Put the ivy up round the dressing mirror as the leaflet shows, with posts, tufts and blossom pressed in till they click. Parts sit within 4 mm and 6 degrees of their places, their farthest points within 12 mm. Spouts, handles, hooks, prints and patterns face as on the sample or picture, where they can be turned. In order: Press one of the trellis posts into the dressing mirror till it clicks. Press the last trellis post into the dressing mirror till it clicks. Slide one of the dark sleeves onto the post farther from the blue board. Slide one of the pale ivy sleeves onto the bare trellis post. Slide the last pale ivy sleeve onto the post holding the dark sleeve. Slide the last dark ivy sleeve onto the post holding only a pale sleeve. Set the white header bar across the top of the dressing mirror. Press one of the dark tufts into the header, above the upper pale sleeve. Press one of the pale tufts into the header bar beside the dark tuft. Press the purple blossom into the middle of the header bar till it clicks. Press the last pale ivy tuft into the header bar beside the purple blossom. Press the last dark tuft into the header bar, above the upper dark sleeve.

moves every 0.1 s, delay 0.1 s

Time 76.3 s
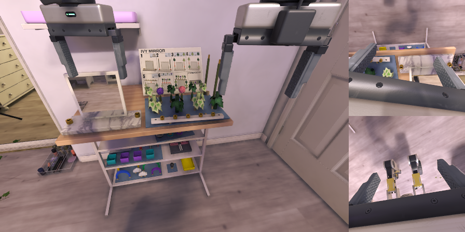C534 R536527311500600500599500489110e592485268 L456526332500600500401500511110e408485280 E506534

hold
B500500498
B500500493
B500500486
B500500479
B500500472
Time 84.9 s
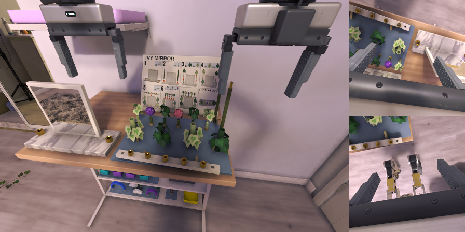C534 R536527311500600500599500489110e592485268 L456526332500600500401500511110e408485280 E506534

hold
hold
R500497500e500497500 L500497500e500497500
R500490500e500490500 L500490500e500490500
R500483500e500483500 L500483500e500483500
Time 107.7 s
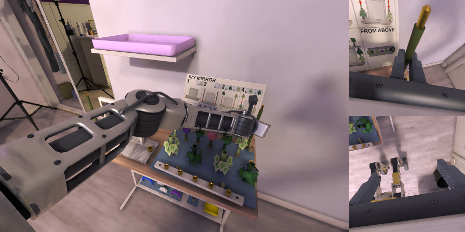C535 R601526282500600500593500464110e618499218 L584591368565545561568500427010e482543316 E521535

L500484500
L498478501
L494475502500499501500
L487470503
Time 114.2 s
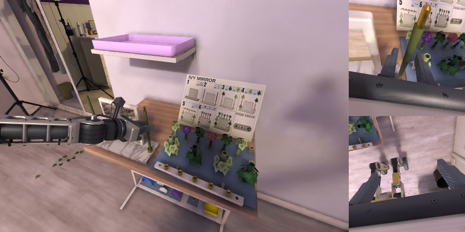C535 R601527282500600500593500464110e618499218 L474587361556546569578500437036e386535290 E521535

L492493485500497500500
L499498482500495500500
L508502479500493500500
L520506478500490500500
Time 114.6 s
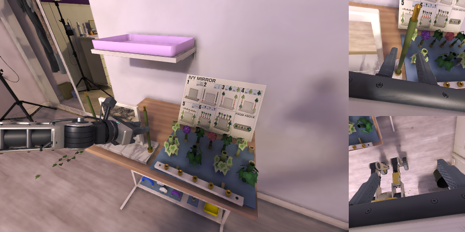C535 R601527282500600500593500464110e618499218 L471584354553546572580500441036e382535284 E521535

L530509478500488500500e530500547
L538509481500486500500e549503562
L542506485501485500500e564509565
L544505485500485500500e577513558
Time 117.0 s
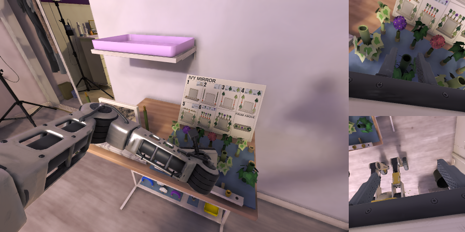C535 R601527282500600500593500464110e618499218 L519602349505546589600500495036e451554322 E521535

hold
hold
L501500500500500500480
hold
hold
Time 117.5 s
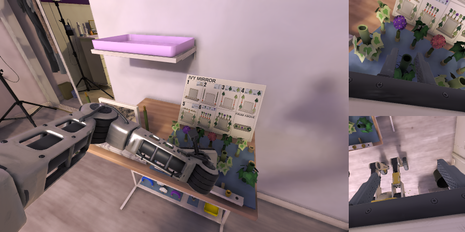C535 R601527282500600500593500464110e618499218 L519603349505546589600500495018e451554322 E521535

L500500500500500500497
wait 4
L500491500
L499482500
L497474500e496485504
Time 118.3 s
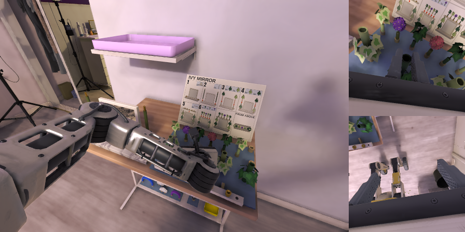C535 R601527282500600500593500464110e618499218 L519600349505546589600500495018e451553322 E521535

L493469499e493479505
L486462499e485478504
L479456499
L473454499
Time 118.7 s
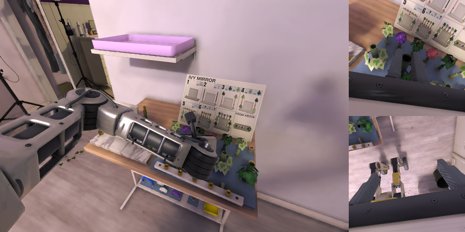C535 R601527282500600500593500464110e618499218 L514585349505546589600500494018e447545324 E521535

L470454498
L468454498
L466455499
L465456500
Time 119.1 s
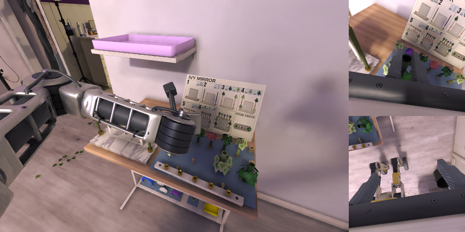C535 R601527282500600500593500464110e618499218 L501565348505546589600500494018e433534323 E521535

L464457501
L462461503
L458465507
L455471512
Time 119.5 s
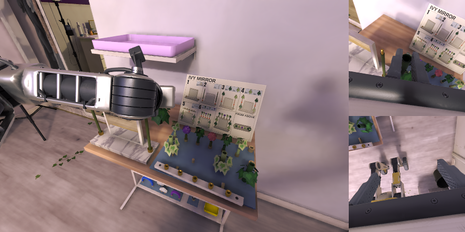C535 R601527282500600500593500464110e618499218 L485547349505546589600500494018e414526316 E521535

L452477516
L451484520
L450490523
L450495526
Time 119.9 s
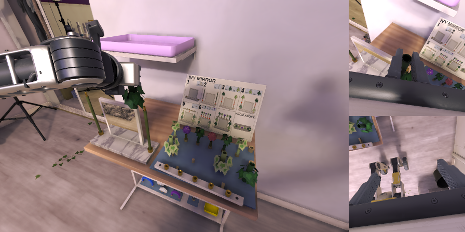C535 R601527282500600500593500464110e618499218 L464538356505546589600500494018e393527300 E521535

L451499527
L451502528
L452503528
L452503528
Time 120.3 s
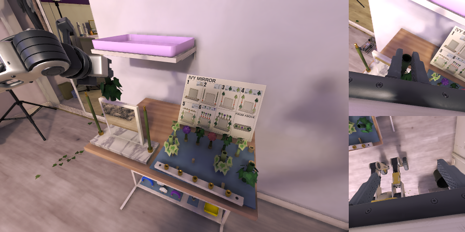C535 R601527282500600500593500464110e618499218 L442538368505546589600500495018e382531283 E521535

L452501528
L452499529
L454498528
L459496525
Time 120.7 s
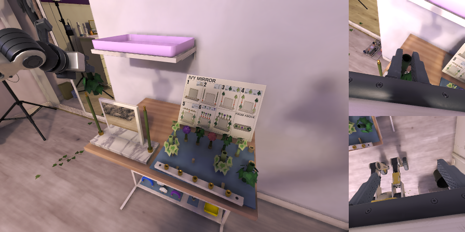C535 R601527282500600500593500464110e618499218 L422538381505546589600500494018e378532275 E521535

L467495520
L477498515
L485502510
L492503505
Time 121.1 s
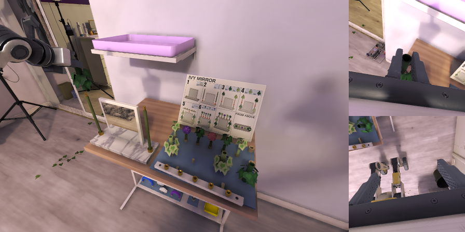C535 R601527282500600500593500464110e618499218 L409537389505546589600500494018e378532276 E521535

hold
hold
hold
L500506499
L500511499500501501500
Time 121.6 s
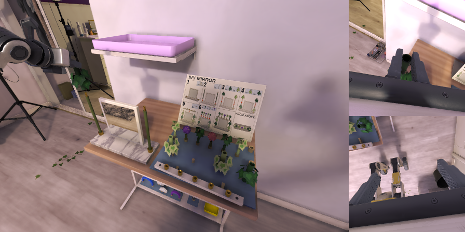C535 R601527282500600500593500464110e618499218 L407538389505546589600500495018e378532276 E521535

L500514500
L500515500
L501516500
L500517500
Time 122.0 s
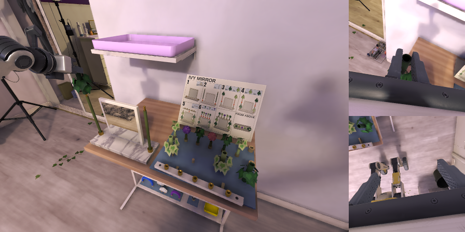C535 R601527282500600500593500464110e618499218 L407544389505546589600501494018e378532275 E521535

L500522500
L500528500
L500535500
L500540500
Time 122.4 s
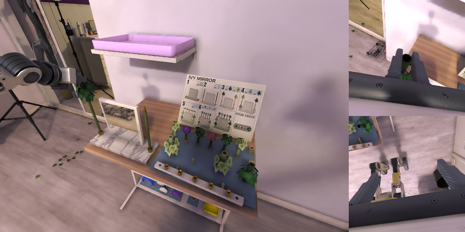C535 R601527282500600500593500464110e618499218 L407555389505545589600501494018e378532274 E521535

L500543499
L500543500
L500543500
L500543500
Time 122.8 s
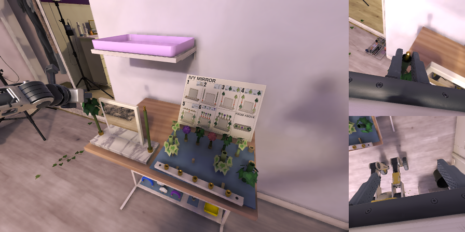C535 R601527282500600500593500464110e618499218 L407571389505545589600501494018e378533275 E521535

L500543500
L500541500
L500531500
L500519500
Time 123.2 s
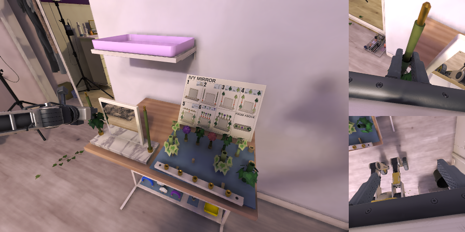C535 R601527282500600500593500464110e618499218 L407590389506546589600501493018e380534280 E521535

L500509500
hold
hold
L499500500500500500519
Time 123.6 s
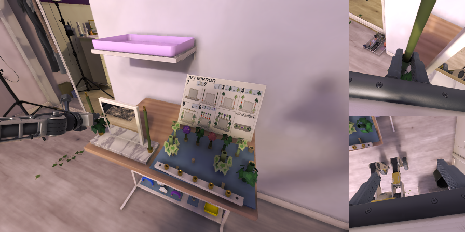C535 R601527282500600500593500464110e618499218 L407595389505545589600501494018e381535282 E521535

hold
L500500500
hold
hold
hold
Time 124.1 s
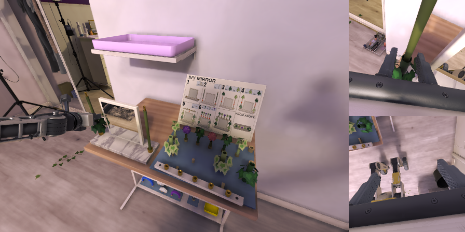C535 R601527282500600500593500464110e618499218 L407595389505545589600501494037e381535282 E521535

L499492493
L499485486
L501482483500501500500
L506484483500503500500
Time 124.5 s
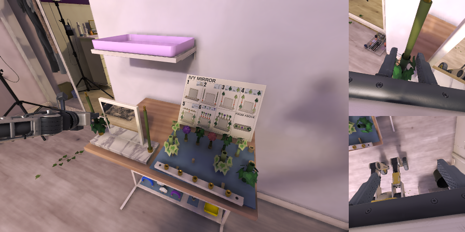C535 R601527282500600500593500464110e618499218 L407591385506545589600501493037e379534278 E521535

L515486481500505500500e494497481
L524487477500507500500e493498481
L534488474500509500500e494498484
L541490472500510499500e497498488
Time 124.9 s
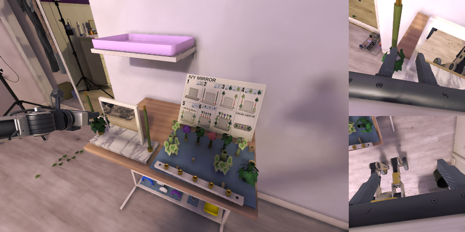C535 R601527282500600500593500464110e618499218 L415584376513545588599501485037e376532270 E521535

L546495473500511499500
L548499475500511500500
L549501476500511500500
L550503477500511500500
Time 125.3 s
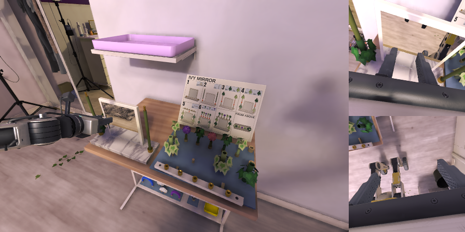C535 R601527282500600500593500464110e618499218 L435583365527545585595500470037e376532267 E521535

L550505478500511500500
L551506479500510500500
L551506481500510500500
L551506482500511500500
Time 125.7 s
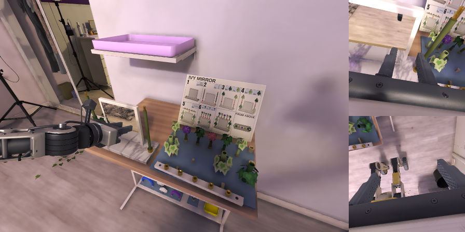C535 R601527282500600500593500464110e618499218 L457585355540545580589501455037e378533274 E521535

L552506484500511500500
L552506485499511500500
L552506487499511500500e524507538
L553507488500510500500
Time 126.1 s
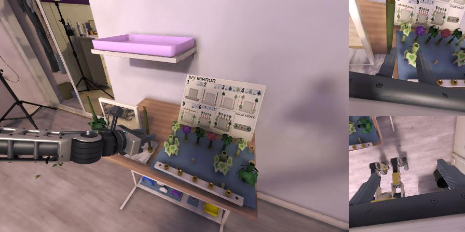C535 R601527282500600500593500464110e618499218 L480588348552546572581500441037e384537288 E521535

L553507489500510500500
L553508488500511499500
L552506489500511499500
L552505488500511500500
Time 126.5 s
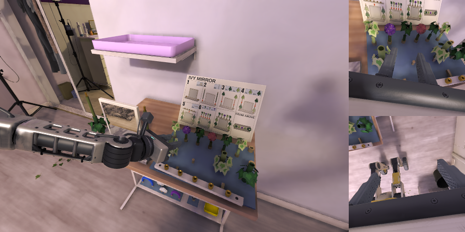C535 R601527282500600500593500464110e618499218 L503591343563545563570500429037e398542304 E521535

L552504487500511500500e541504527
L552503487500510500500e541504524
L548503489500509500500e539504519
L542503490500509500500
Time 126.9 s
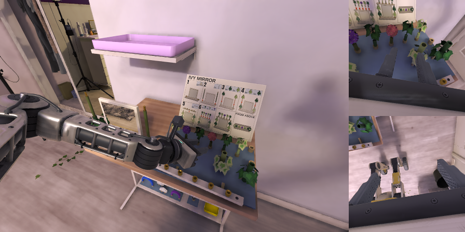C535 R601527282500600500593500464110e618499218 L526592338572545552559500419037e416545316 E521535

L533505494500507500500
L525506498500505500500
L514505500
hold
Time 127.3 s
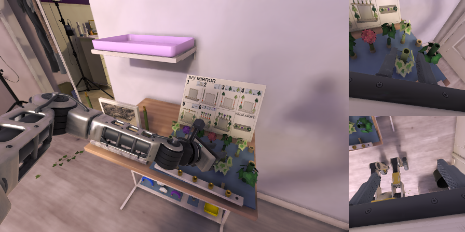C535 R601527282500600500593500464110e618499218 L539595336577545545551500414037e428546321 E521535

hold
hold
hold
L505505503
L511511507
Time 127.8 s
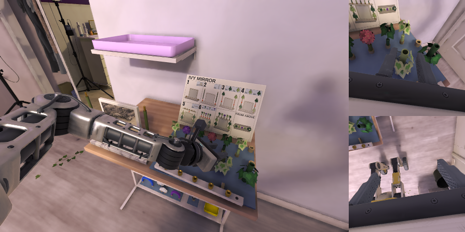C535 R601527282500600500593500464110e618499218 L540595336577545545551500414037e430547321 E521535

L514514508
L513513507
L510511506
L508508505
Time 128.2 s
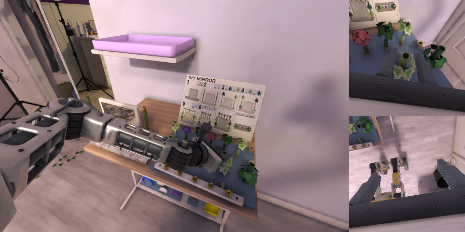C535 R601527282500600500593500464110e618499218 L545601339577545545551500414037e435550321 E521535

L505504503
hold
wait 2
L499500500499500500479
hold
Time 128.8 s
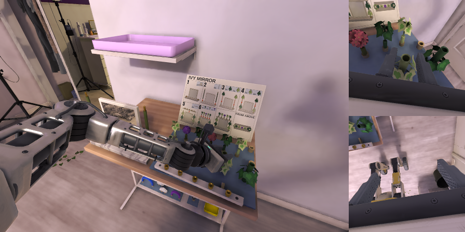C535 R601527282500600500593500464110e618499218 L547602340577545545551500414037e437552321 E521535

L500500500
hold
hold
hold
L500493500
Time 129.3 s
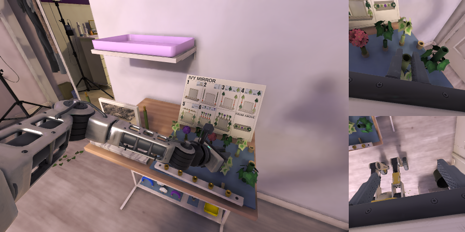C535 R601527282500600500593500464110e618499218 L547602341577546545551499414018e437552321 E521535

L500484500
L498476501501498500500
L494472502500496500500
L485466505500493500500
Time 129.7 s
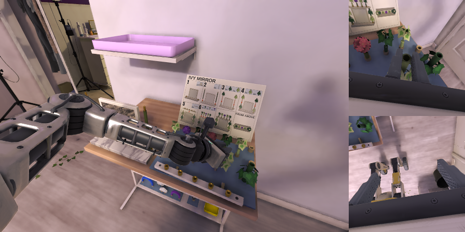C535 R601527282500600500593500464110e618499218 L546595341576545547552500415018e437547322 E521535

L476462507500490500500
L468462509500488500500
L462463512500487500500
L458465513500487500500
